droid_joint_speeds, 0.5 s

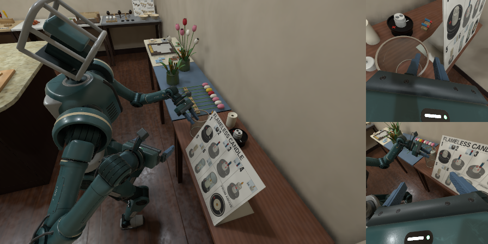R joints -38 54 75 139 -57 76 -26, 289 -298 335, 56 68 -48, 78 -63 2, 110. L joints 34 14 -34 102 -135 66 -12, 534 -20 146, 47 -67 -57, -82 -57 0, 34. Torso joints 396. Base. Camera 269 -711 817, 20 71 -68, 96 -27 1

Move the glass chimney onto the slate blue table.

[0.00, 0.00, 0.00, 0.00, 0.00, 0.00, 0.00, 0.00, 0.01, -0.03, -0.02, -0.06, -0.01, -0.04, -0.02, 1.00, 0.000, 0.000, 0.000, 0.000]
